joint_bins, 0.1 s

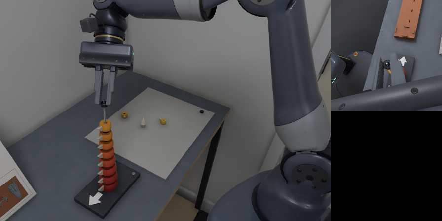R joints -26 35 67 36 98 63, 401 311 304, -53 39 -76, 62 79 -2, 14. Torso joints 466. Base. Camera -69 516 661, 62 -51 -60, -58 -81 8

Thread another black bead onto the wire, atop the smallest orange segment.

128 130 132 128 123 125 0 128 128 128 128
